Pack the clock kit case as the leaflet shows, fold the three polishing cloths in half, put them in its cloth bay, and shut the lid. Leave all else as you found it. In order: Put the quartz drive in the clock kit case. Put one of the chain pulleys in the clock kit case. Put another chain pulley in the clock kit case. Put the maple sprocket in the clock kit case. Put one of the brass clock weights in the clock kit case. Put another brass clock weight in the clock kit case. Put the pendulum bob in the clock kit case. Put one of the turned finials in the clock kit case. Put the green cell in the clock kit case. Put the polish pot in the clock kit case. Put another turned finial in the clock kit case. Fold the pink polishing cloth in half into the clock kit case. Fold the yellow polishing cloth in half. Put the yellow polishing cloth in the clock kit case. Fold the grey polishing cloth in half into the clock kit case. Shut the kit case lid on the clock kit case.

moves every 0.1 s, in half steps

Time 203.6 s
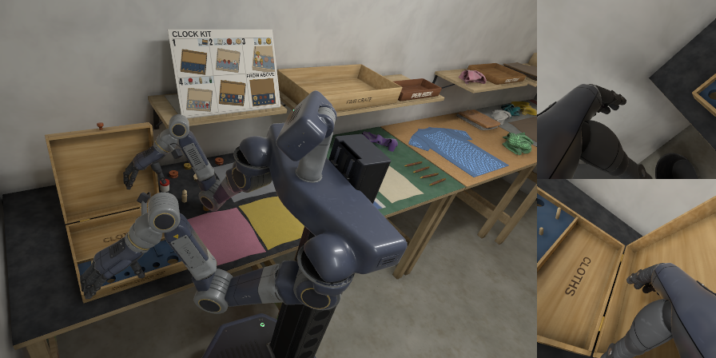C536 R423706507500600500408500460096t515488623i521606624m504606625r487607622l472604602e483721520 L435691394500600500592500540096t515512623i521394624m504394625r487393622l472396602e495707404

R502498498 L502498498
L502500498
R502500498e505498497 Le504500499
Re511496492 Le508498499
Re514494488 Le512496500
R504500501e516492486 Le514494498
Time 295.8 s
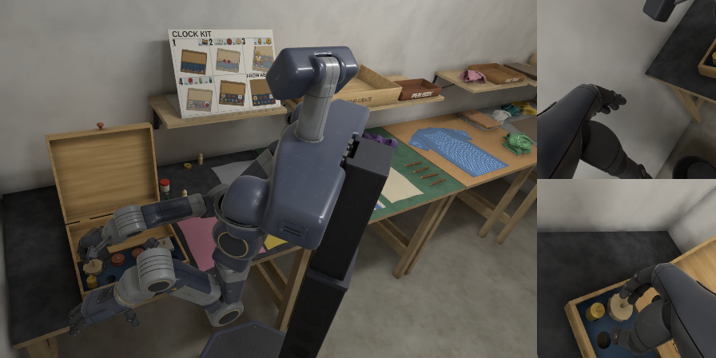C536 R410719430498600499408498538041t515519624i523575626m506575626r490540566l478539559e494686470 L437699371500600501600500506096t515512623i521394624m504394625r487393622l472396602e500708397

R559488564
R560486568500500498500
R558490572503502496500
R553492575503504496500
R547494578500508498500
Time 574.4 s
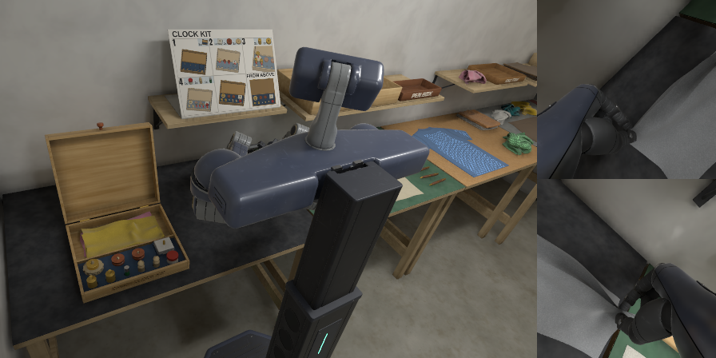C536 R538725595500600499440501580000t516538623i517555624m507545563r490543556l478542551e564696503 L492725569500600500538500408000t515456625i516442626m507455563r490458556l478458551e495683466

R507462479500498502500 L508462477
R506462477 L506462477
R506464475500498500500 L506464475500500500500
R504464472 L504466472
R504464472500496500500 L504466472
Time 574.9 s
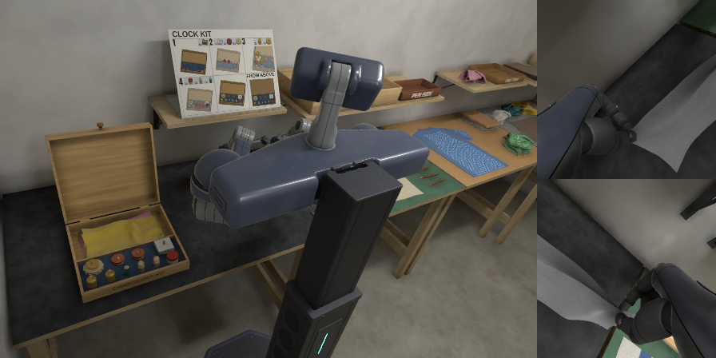C536 R540716589499600500439500579000t516538623i517555624m507545563r490543556l478542551e565697501 L494715562500600500538500408000t515456625i516442626m507455563r490458556l478458551e496687463

R504466472 L505466470
R503468470 L505468470
R499468467498496500500 L503468468
R499470467 L499470465
R497472467500496500500 L497472465
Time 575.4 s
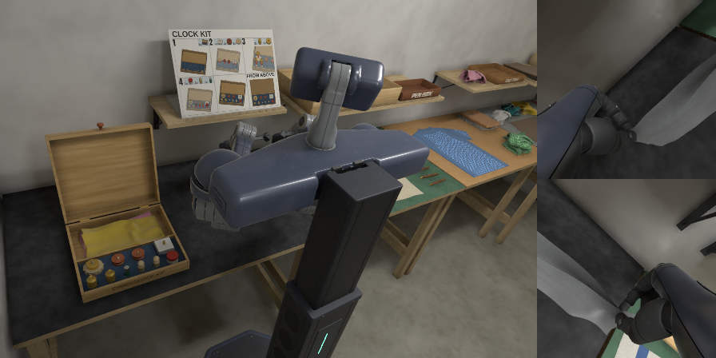C536 R540707581500600500436500577000t516538623i517555624m507545563r490543556l478542551e565698500 L495707554500600500538500408000t515456625i516442626m507455563r490458556l478458551e497690460

R495474465 L495474465
R494474463500498500500 L494476463500500500500e506510485
R494476463500498500500 L494478463
R493480467500496500500 L495482465
R494484473 L494484473
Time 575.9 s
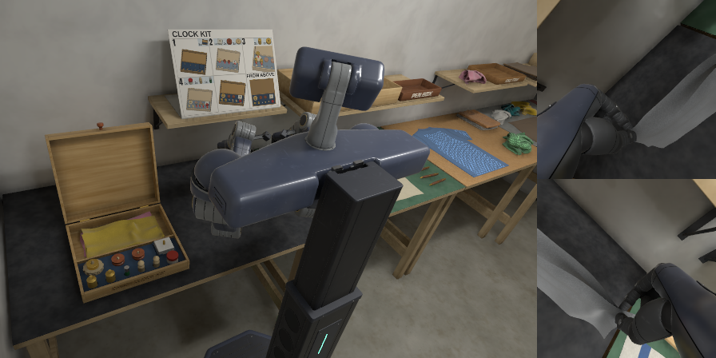C536 R539702572499600500434500575000t516538623i517555624m507545563r490543556l478542551e565700496 L494701545500600500538500408000t515456625i516442626m507455563r490458556l478458551e497693456

R495488479 L495488479
R496490485 L496492485
L497494491
hold
hold
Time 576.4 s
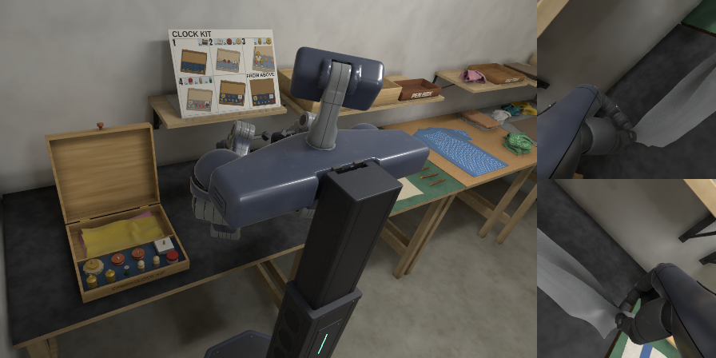C536 R538700570499600500434500575000t516538623i517555624m507545563r490543556l478542551e565700496 L493700543500600500538500408000t515456625i516442626m507455563r490458556l478458551e497693455

hold
hold
hold
hold
hold
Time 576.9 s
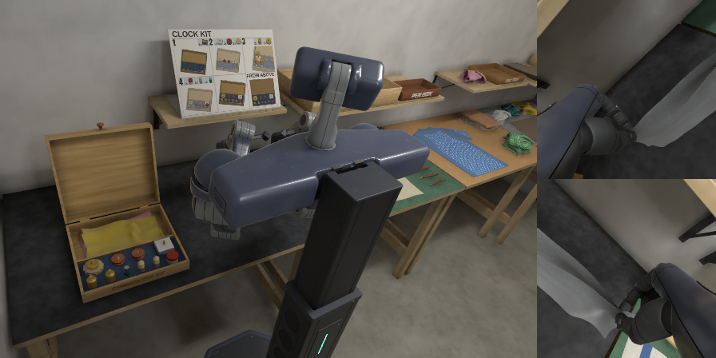C536 R538700570499600500434500575000t516538623i517555624m507545563r490543556l478542551e565700496 L493700543500600500538500408000t515456625i516442626m507455563r490458556l478458551e497693455

hold
R489496490500498500500 L491498491
R479496481 L479496481
R466494472 L466496472
R455494465500498498500 L457494467
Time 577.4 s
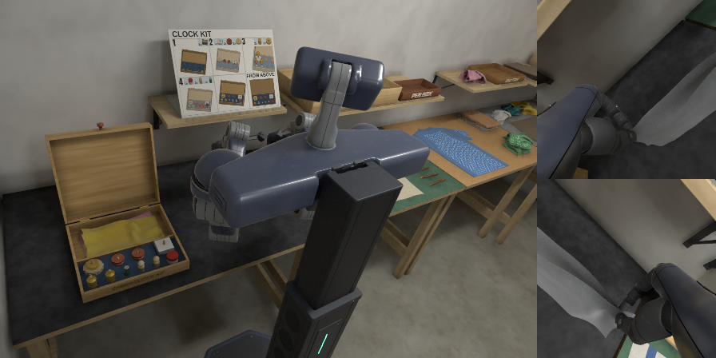C536 R533699566499600500433500575000t516538623i517555624m507545563r490543556l478542551e564700494 L488700539500600500538500408000t515456625i516442626m507455563r490458556l478458551e496695453

R451494462 L451494462
R449494462500498500500 L449494462
R449492462 L449494462
R449492462500498500500 L449494462
R449494462500496500500 L449494462
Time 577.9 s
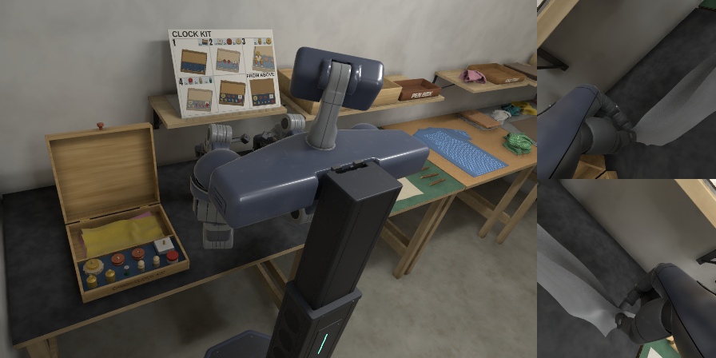C536 R519698556500600500432500573000t516538623i517555624m507545563r490543556l478542551e562701491 L474698529500600500538500408000t515456625i516442626m507455563r490458556l478458551e491698448

R449494462 L449494462
R447496463500498502500 L449496464
R447498465500498502500e481500489 L447498465500498500500
R447500465 L446498467502498500500
R447498465502498500500 L448498468
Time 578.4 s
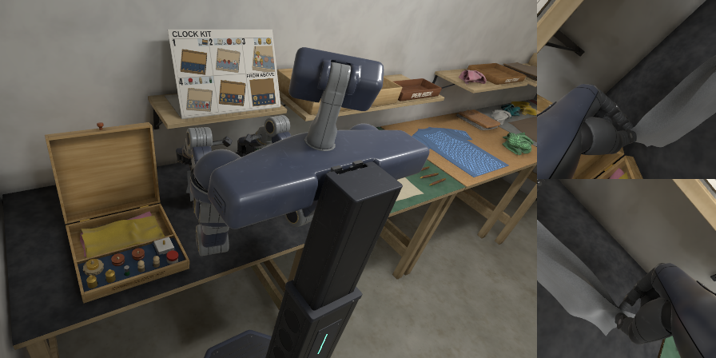C536 R504698547499600500430500572000t516538623i517555624m507545563r490543556l478542551e558701488 L459698520500600501539501408000t515456625i516442626m507455563r490458556l478458551e487700444

R447498465 L449500466
R448498468500498502500 L449500466
R448498468500496502500 L447498465502498502500
R446498467 L448498468
R447500465502498500500 L448498468
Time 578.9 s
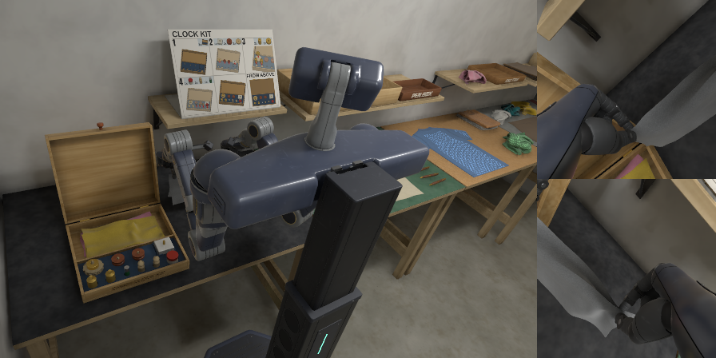C536 R489698538499600500429499570000t516538623i517555624m507545563r490543556l478542551e554700486 L445698512499600502540502408000t515456625i516442626m507455563r490458556l478458551e484701441

R449500466502498502500 L449500466500498500500
R449498466 L447500465502498500500
R448498468502498502500 L449498466
R447500465 L448498468
R449498466502498500500 L448498468500498500500
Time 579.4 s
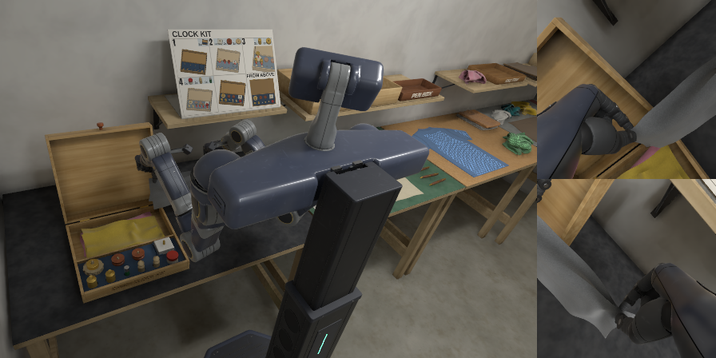C536 R474698529498600502428497569000t516538623i516555624m507545563r490543556l478542551e548698485 L430698503499600502541503409000t515456625i516442626m507455563r490458556l478458551e479701441

R448498468 L448500468
R448498470500496502500 L448498468502498502500
R448500470 L448498470
R446500471502498502500 L448500472502500500500
R446500471504498503500 L446500471502498500500
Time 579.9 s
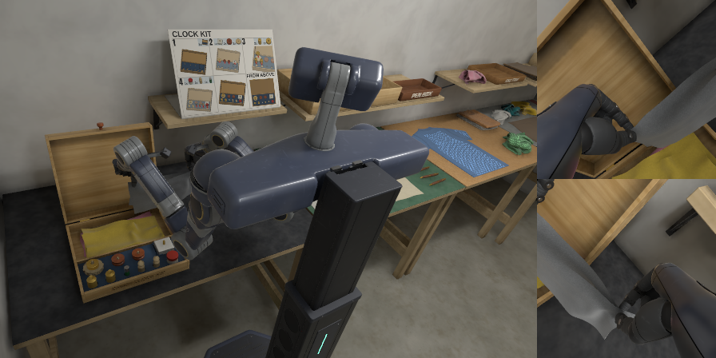C536 R459698521497600502426496567000t516538623i516555624m507545563r490543556l478542551e541694485 L415698495499600504542504409000t515456625i516442626m507455563r490458556l478458551e474700441

R445500473 L445500473504498503500
R447500474502498502500 L445500473
R447500474501496504500 L447500474502498502500
R445500475 L447498476502498502500e474486510
R445500475502498502500 L447500476502498502500e474484510
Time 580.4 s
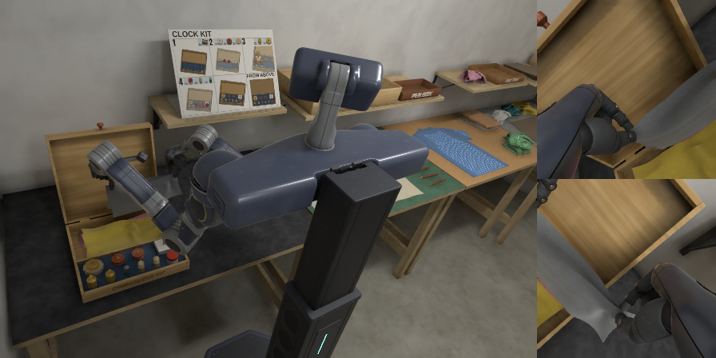C536 R443698515495600504424494565000t516538623i516555624m507545563r490543556l478542551e533689483 L399698488497600506543506410000t515456625i516442626m507455563r490458556l478458551e467697442

R447500474502498502500 L445500473502498502500
R447500474501498504500 L445500473504498503500
R447500474 L447500474
R447502476502498502500 L447502476502498502500
R448510480504496503500 L449510478502498502500
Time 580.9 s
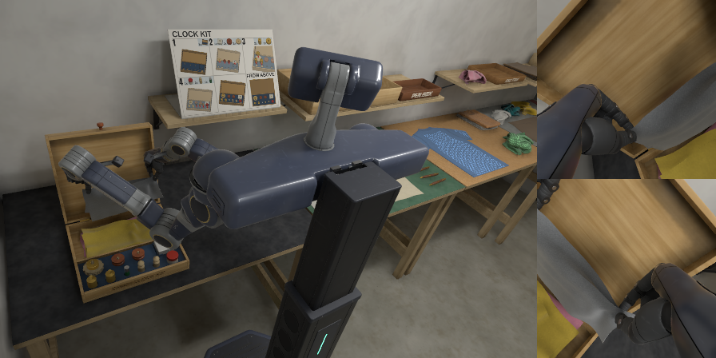C536 R428699508494600505423492563000t516538623i516555624m507545563r490543556l478542551e525681481 L384700481496600508545509411000t515456625i516442626m507455563r490458556l478458551e458693443

R452520484503496505500 L452518481504496503500
R465528489 L464524484
R481532495 L479528491
R494528497 L494526497
R502520500 L500520500
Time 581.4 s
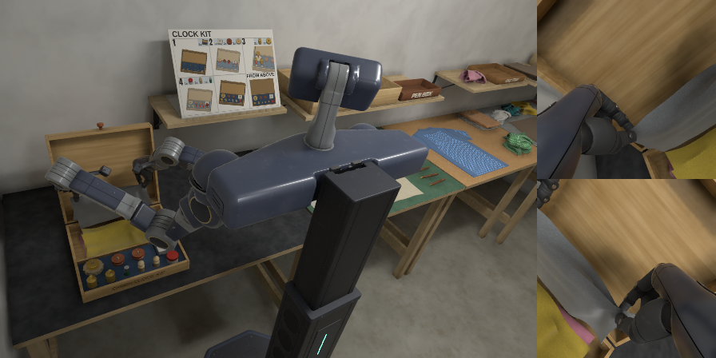C536 R420707506492600506422490562000t516538623i516555624m507545563r490543556l478542551e522677480 L376707479495599509546510412000t515456625i516442626m507455563r490458556l478458551e455692441

R504512501 L504510501
hold
hold
hold
hold
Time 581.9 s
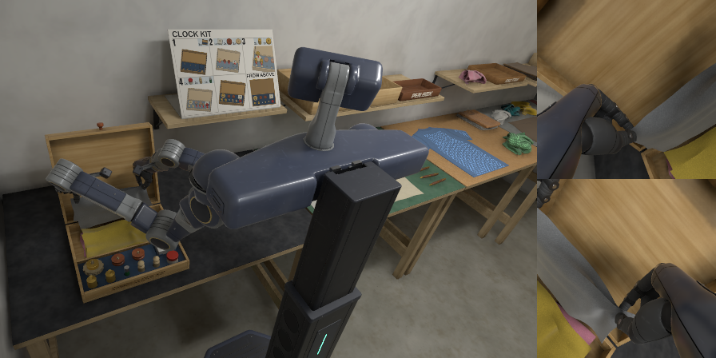C536 R420708506492599506422490562000t516538623i516555624m507545563r490543556l478542551e522678480 L376708479495599509546510412000t515456625i516442626m507455563r490458556l478458551e456693440

hold
R506498501 L506496501
R508498501 L506496503
hold
hold
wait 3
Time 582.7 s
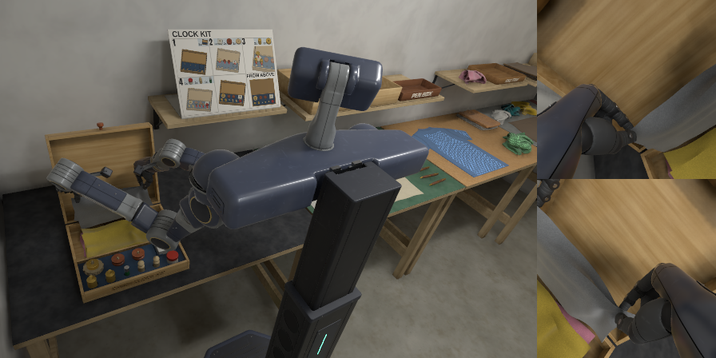C536 R421708507492600506422490562000t516538623i516555624m507545563r490543556l478542551e522679480 L377708480495599509546510412000t515456625i516442626m507455563r490458556l478458551e456693440

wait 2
R504504499 L505504497
R505512495 L505512495
R507518491 L507518491
R510522487 L510520487
R513522484498500498500 L513520482498500498500
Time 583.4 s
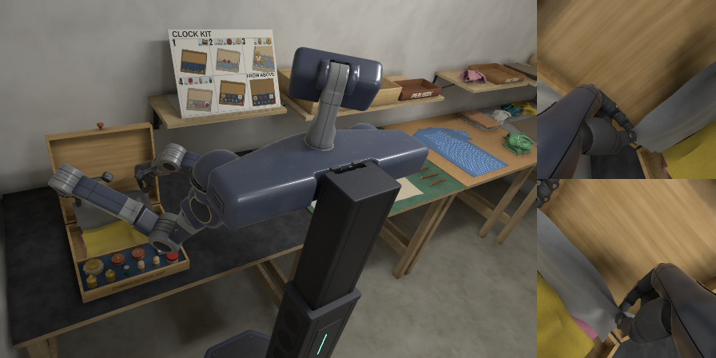C536 R422712505492600506422490562000t516538623i516555624m507545563r490543556l478542551e524681479 L378712478495599509546510412000t515456625i516442626m507455563r490458556l478458551e458695439

R513520480 L513520480
R514520478498500498500 L516520478496500499500
R516522478498500498500 L516520478496500499500
R516522478498500498500 L515520480
R516522478498500498500 L513520480498500498500
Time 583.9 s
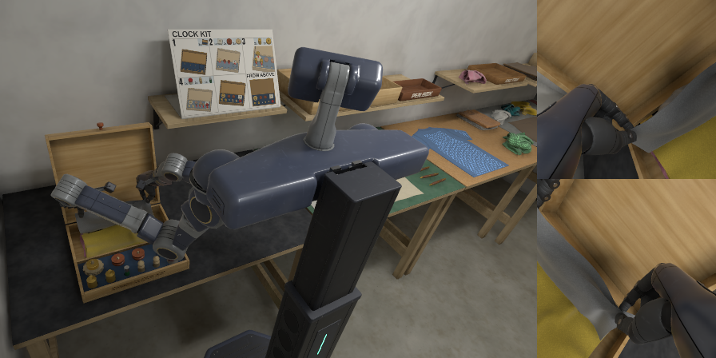C536 R425718499494600504422493562000t516538623i516555624m507545563r490543556l478542551e527684477 L381718472496600506546507411000t515456625i516442626m507455563r490458556l478458551e462698436

R515520480496498497500 L514520478496500497500
R515520480 L516520478
R515522480498500498500 L515522480498500500500
R514520478498500498500 L515522480496500499500
R514522478498500498500 L513520480
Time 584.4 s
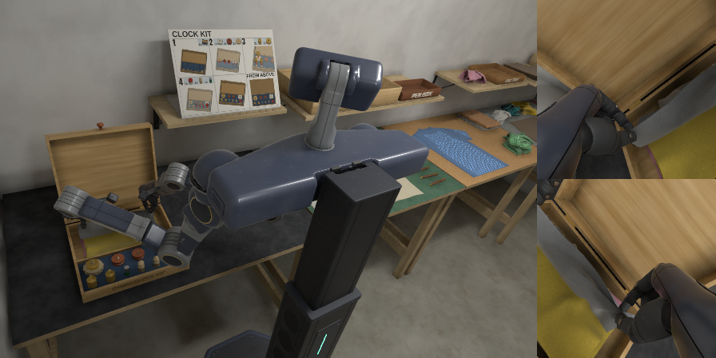C536 R429725494497600502422496562000t516538623i516555624m507545563r490543556l478542551e529687475 L384724467498600504546504411000t515456625i516442626m507455563r490458556l478458551e466700432

R514522478498500498500 L513520480498500498500
R515520480498500498500 L516520478496500497500
R515520480498500498500 L516520478
R515522480498500498500 L515520480498500500500
R516522478496500497500 L515520480496500497500
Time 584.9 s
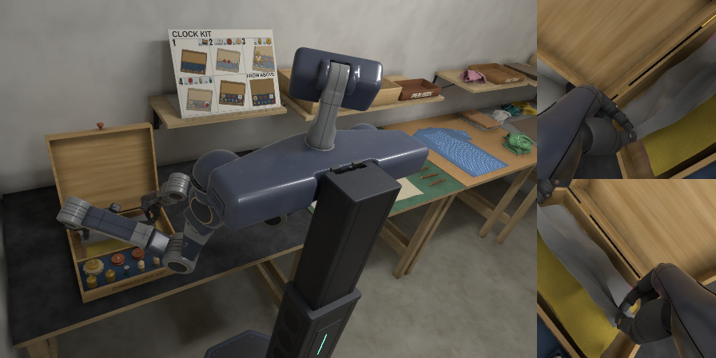C536 R432731488499600501422499562000t516538623i516555624m507545563r490543556l478542551e532690473 L388730461499600501546501411000t515456625i516442626m507455563r490458556l478458551e469703429

R514522478497500495500 L513520480496500497500
R513518480497500495500 L513520480494500497500
R513516482497500495500 L513518482494500497500
R512514486497500495500 L512514486
R510512489 L510510489496500499500
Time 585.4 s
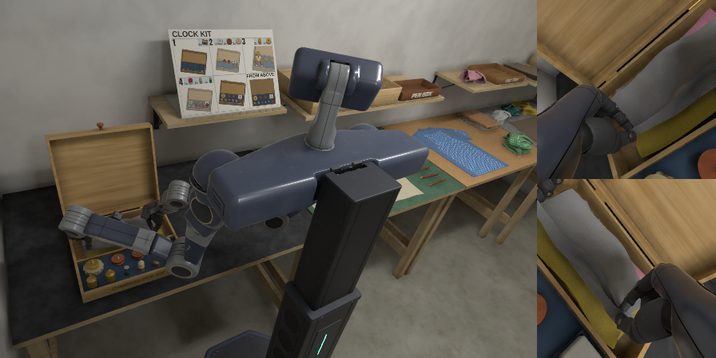C536 R435736483503600497422504562000t516538623i516555624m507545563r490543556l478542551e533691471 L391735456502600497546496411000t515456625i516442626m507455563r490458556l478458551e472704427

R507508491498500498500 L505504491
hold
L502500498
hold
hold
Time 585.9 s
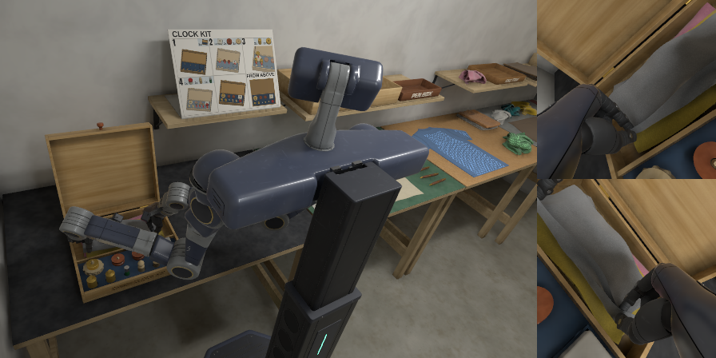C536 R436737482504600497422506562000t516538623i516555624m507545563r490543556l478542551e533691471 L391736455502600496546495411000t515456625i516442626m507455563r490458556l478458551e472704427

hold
R505498493498500500500 L505498497498500500500
R508498487496500497500 L507500493496500497500
R510498487497500495500 L507500493496500497500
R508496489495500495500 L505498495496500497500
R505498493497500495500
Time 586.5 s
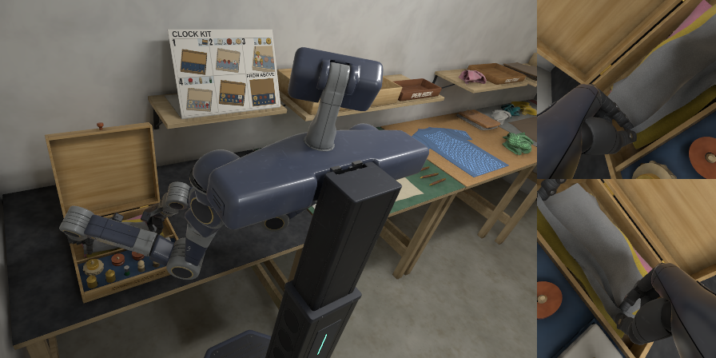C536 R437737479507600493422510562000t516538623i516555624m507545563r490543556l478542551e533691470 L392737453504600493546492412000t515456625i516442626m507455563r490458556l478458551e472704427

hold
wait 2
Rt500506498 Lr500499500
Rt500504499i501497499m500500501r500500501 Lt501492497i502510496m500501501r500500501l500500501
Rt499498500i499503500m500498504r500499502l501498503 Lt501502499i501503498m500501505r500500503l501501503
Rt499493501i499508501m500498508r500499505l500499505 Lt500511500i500496499m500501507r500502508l501502507
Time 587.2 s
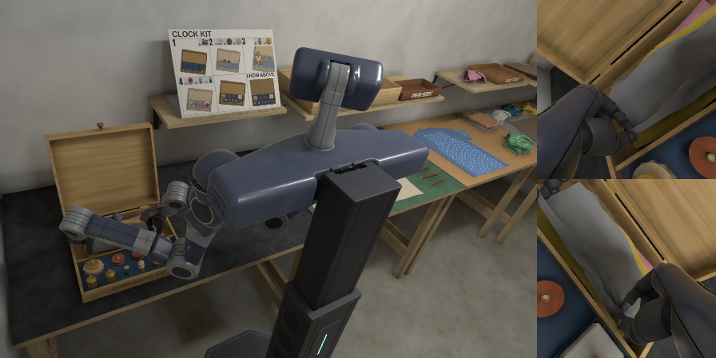C536 R437737479508599493422511562000t516538623i516556624m507543565r490542558l479541553e532691470 L392737453504600493546491411000t515457624i516442625m507456566r490458558l479459553e472704427

Rt499491501i498509501m500499506r500498508l501498507 Lt500513500i499495500m500501509r500502505l500502504
Rm500500504 Lt500513500i499494501r500501503
Rt500496501m500500502r500499505l501499503 Lt500506500m500501504r500500502l500500502
R504498499t500496501m500500502l500500502 Li500499500m499500502
Rt500496501m500500502l500500501
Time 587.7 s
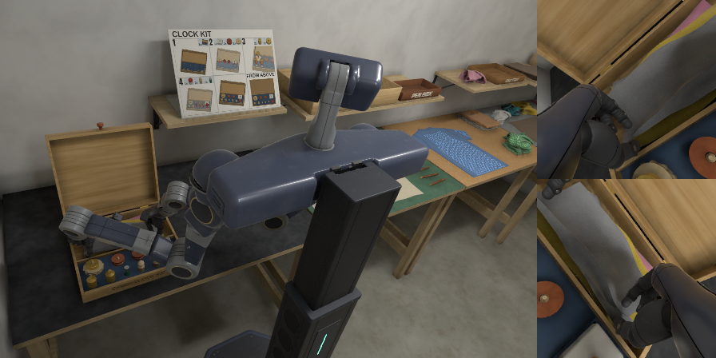C536 R437737479508599493422511562006t515532624i515564625m507543572r490540566l479539559e532691470 L392737454504600493546491411008t515470624i515437626m506457574r490459564l478461558e472704427

R502496502t500495501m500500502 L502496502r500500502l500500502
R499494506m500500502 L499494506
R499490508t500495501 L499490506
R499486508m499501501 L499486504r500501501
R499478504502500502500t500501500 L500478502
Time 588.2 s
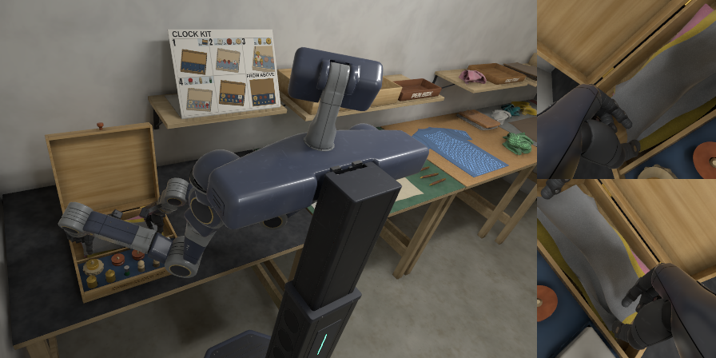C536 R436735481508599493422511562012t515527625i515565625m506543574r490540566l479539560e532690471 L391734455504600493546491411008t515470625i516437626m506457574r490460566l478461559e471704427

R502472500503500507500 L502472500502500502500
R504468501505500507500 L502466500505500505500
R501464504507500507500t500501500 L502464502507500505500
R497462508507500507500 L499462504508500503500
R496462510505500507500 L497460508510500504500
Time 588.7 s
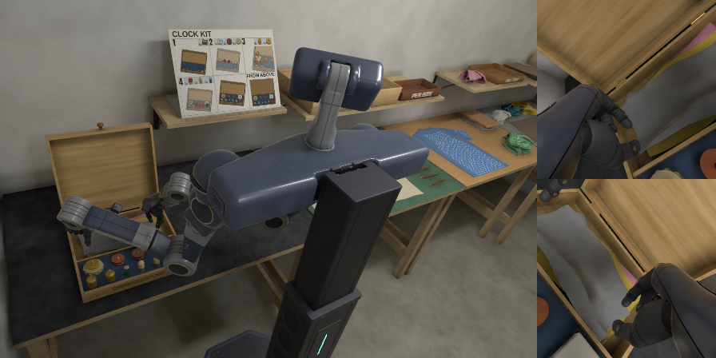C536 R435726482502600499422502562010t515529625i515565625m506543574r490540566l479539560e533691471 L391725456501600498546498411008t515470625i516437626m506457574r490460566l478461559e470703428

R499472506503500505500 L497472506
R502486502 L502488502
hold
hold
L502498498
R502496498 L502494498e501494508
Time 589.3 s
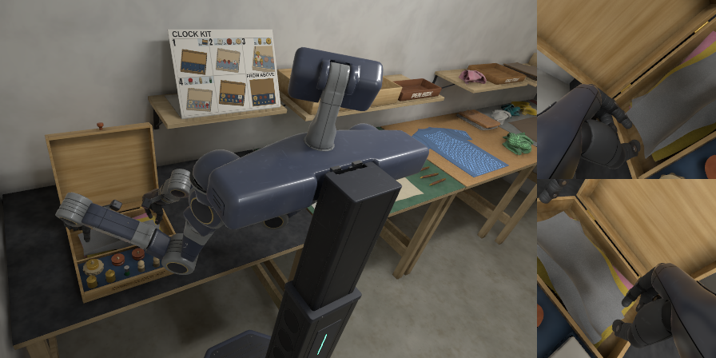C536 R435723483500600500422501562010t515529625i515565625m506543574r490540566l479539560e533691472 L390723457500600500546500411008t515470625i516437626m506457574r490460566l478461559e469703429

R502486498e499486496 L502484498e501484508
R502474500e499474496 L502472500e500474502
R502462500e500464500 L502462498e500464500
R502452498e498458502 L502454498e498458502
R502448498e498456502 L502448500e495456503
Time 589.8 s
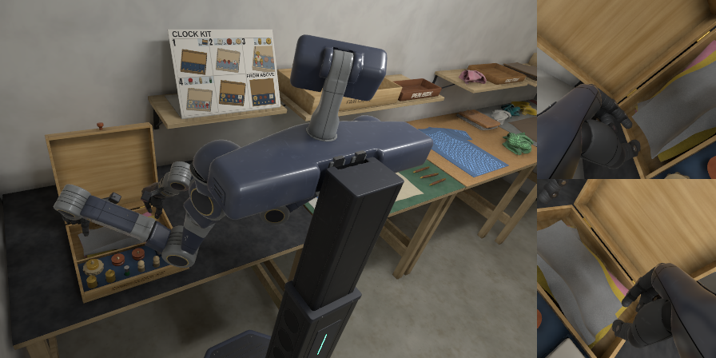C536 R435715483500600500422501562010t515529625i515565625m506543574r490540566l479539560e532683471 L390715456500600500546500411008t515470625i516437626m506457574r490460566l478461559e468695430

R504450499e498458500 L502450500e497458504
R504454501e500458500 L502454498e500458502
R502458500e500458500 L504458499e500458500
R502458500e500458500 L504458499e500458500
R502460498e500458500 L502460500e500460500
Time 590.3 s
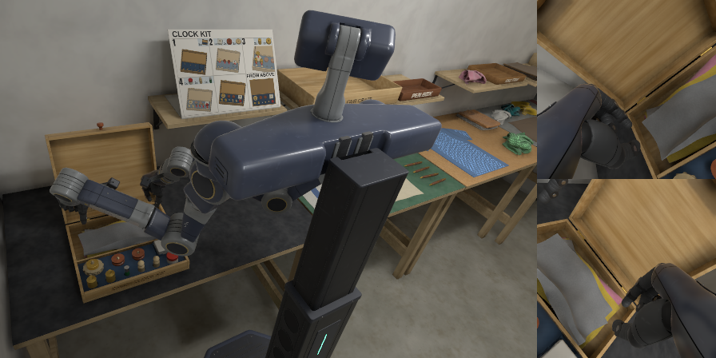C536 R435703483500600499422501562010t515529625i515565625m506543574r490540566l479539560e532672471 L390703456500600500546500411008t515470625i516437626m506457574r490460566l478461559e468684430

R502460498e500458502 L502458500e500460500
R502458498e500458502 L502456498e500460500
R504456501e500458500 L502456498e500458500
R504458499e500458500 L504458501e500458500
R502458498e500458500 L504458501e500458502
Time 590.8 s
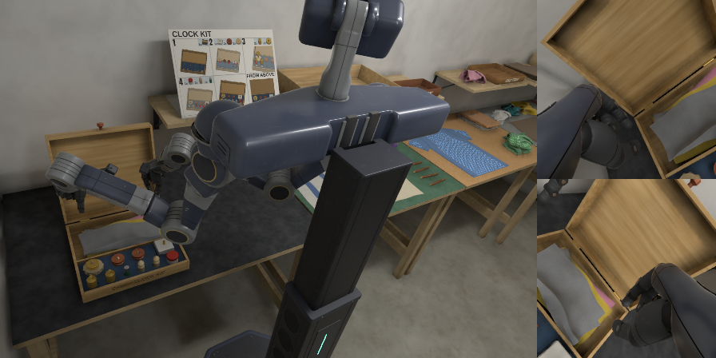C536 R435692483500600500422501562010t515529625i515565625m506543574r490540566l479539560e532661471 L390691457500600500546500411008t515470625i516437626m506457574r490460566l478461559e468672430

R502458500e498458500 L504458499e500458502
R502458500e500458500 L502458498e500458500
R504458499e500458502 L502456498e500458500
R504460499e500458502 L502460498e500458500
R502468500e502460500 L502468500e504460499
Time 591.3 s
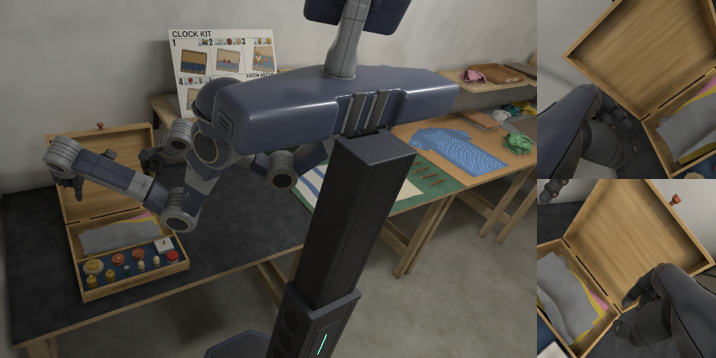C536 R435681483500600500422501562010t515529625i515565625m506543574r490540566l479539560e532649471 L390680456500600500546500411008t515470625i516437626m506457574r490460566l478461559e468661430

R502480500e502470500 L504480501e504472499
R504490499
L502496498
Ri501500501
hold
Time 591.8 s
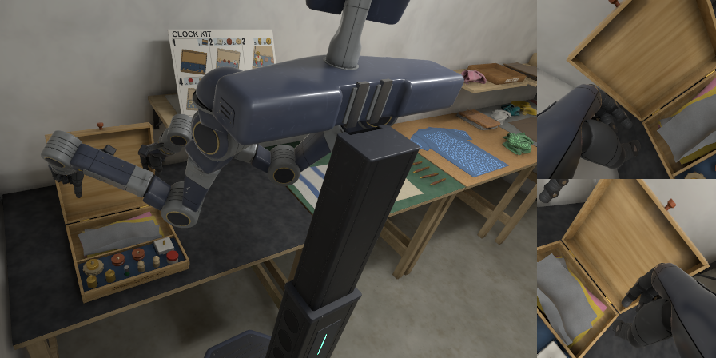C536 R435679483501600499422501562010t515529625i515565625m506543574r490540566l479539560e533646471 L390678457500600500546500411008t515470625i516437626m506457574r490460566l478461559e469657430

Ri500499500
R506498501t500495500i499504500 L504496501502498500500t500504500i499495500
R514498504500502502500t500487500i499513500 L503490507502494500500t500513500i499487500
R525498508t500479500i500521500 L504484513502488500500t500515500i500485500
R538500514500502500500t500475500i500526500 L505476521504480499500i500489500
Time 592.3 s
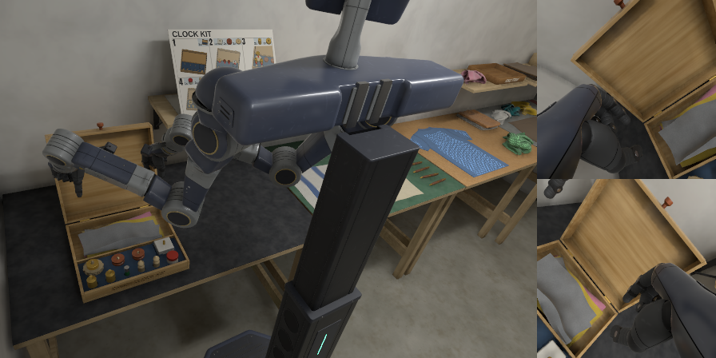C536 R437678484500600499422500563027t515518625i515577626m506544574r490540566l479539560e535648471 L390677458500600501550501413024t515480625i515426626m506457574r490460566l478461559e469658430

R546500517500504500500t500476500i500523500 L504472525506474499500
R552502520500504500500t500479498i500519498 L502468527506472499500
R554502520500504500500t500486498i500512498 L504468529506472499500
R552500520500504500500 L501468531508472499500
R552500520500504498500 L502468529508470499500
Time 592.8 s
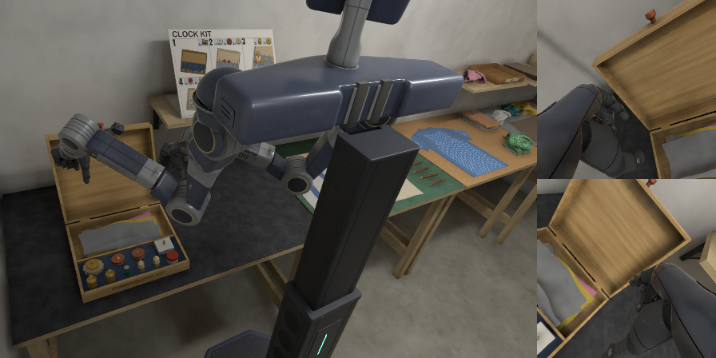C536 R450679489499600499424500566071t515488623i515605624m506544574r490540566l479539560e545654472 L390669466501600507571505429031t515485625i515421626m506457574r490460566l478461559e472658433

R552502518500504498500 L504466529506470499500
R554502520500504500500 L503468531507472497500
R554500520500504500500 L503470531507472497500
R554500520500504500500 L503472531506470499500
R554502520500504500500 L503474533506470499500
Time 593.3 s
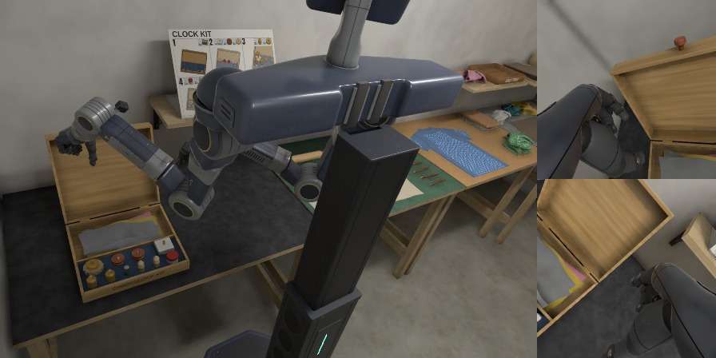C536 R464680495500600500427500568071t515488623i515604624m506544574r490540566l479539560e556659472 L390661475500599514588507452031t515485625i515421626m506457574r490460566l478461559e473656437

R554502520500506500500 L503476533506472499500
R554500520 L503478535506472499500
R552500520500504498500 L500478536508470499500
R552502520500504500500 L500482536506470499500
R552502520500504500500 L502482537507470497500
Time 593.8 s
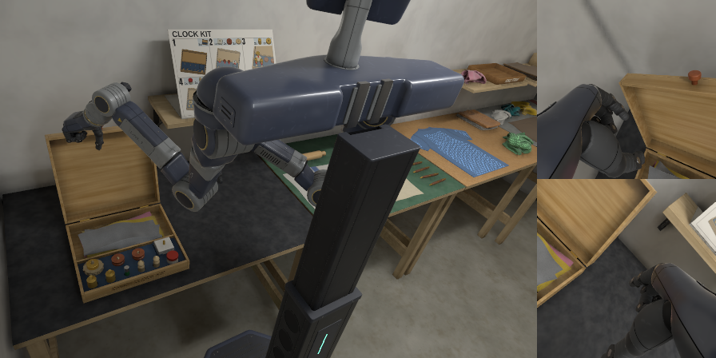C536 R478680501500600500430500571071t515488623i515604624m506544574r490540566l479539560e567662470 L390655485497598520597508479031t515485625i515421626m506457574r490460566l478461559e474654443

R554502520500504500500 L502484537507472497500
R554500520500504500500 L502486537506472499500
R554502520500504500500 L500488538506470499500
R554502520500504498500 L500490540506470499500
R552502520500504498500 L501492543508470499500
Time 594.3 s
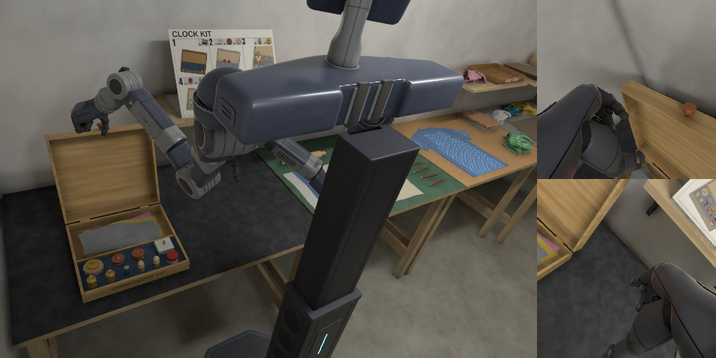C536 R492681507500600499433500574071t515488623i515604624m506544574r490540566l479539560e577664467 L389652496492597524600506507031t515485625i515421626m506457574r490460566l478461559e474649451

R552502518500504500500 L500494540508470499500
R552502518500506500500 L500492540506472499500
R552500520 L500492540507472497500
R552500520500504500500 L500494542507470497500
R552502520500504500500 L500494540506472499500
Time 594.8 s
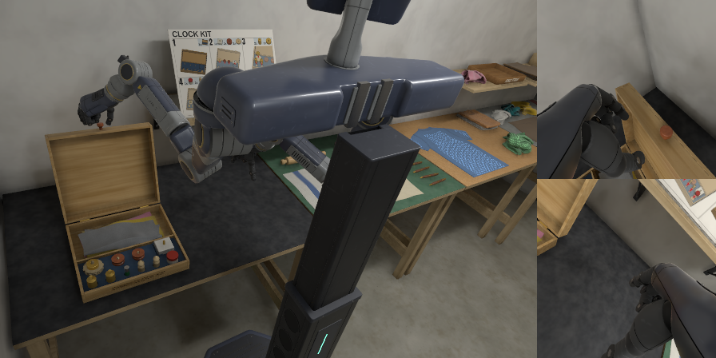C536 R505681512500600499436500577071t515488623i515604624m506544574r490540566l479539560e587663462 L388651508487595528594503534031t515485625i515421626m506457574r490460566l478461559e474642460

R544502517500504500500 L501494535506476499500
R537500512 L502494527506480499500
R527500508500502500500 L501496520504484499500
R519500505 L500496512502490500500
L499498504
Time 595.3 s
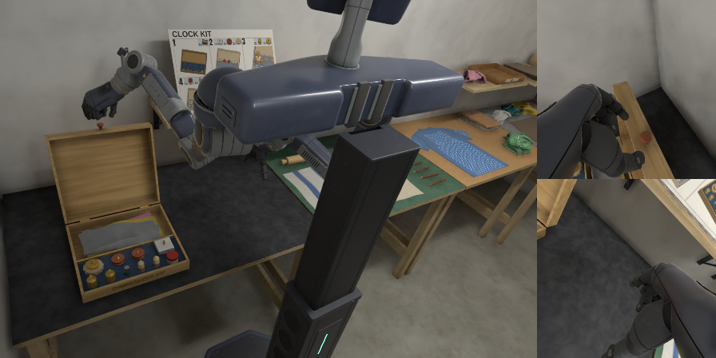C536 R514682516500600499438500578071t515488623i515604624m506544574r490540566l479539560e592662458 L388650515483594529587500550031t515485625i515421626m506457574r490460566l478461559e473636465

L500498500500498500500
hold
hold
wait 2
R500500498 L503500496
L501500496
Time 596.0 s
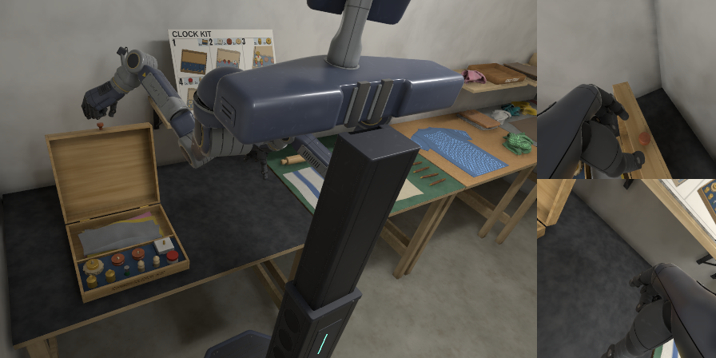C536 R514682516500600499438501578071t515488623i515604624m506544574r490540566l479539560e592662458 L388650515482594529586500551031t515485625i515421626m506457574r490460566l478461559e473636465

hold
hold
hold
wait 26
L500512502t500494500i500505500
L497524506
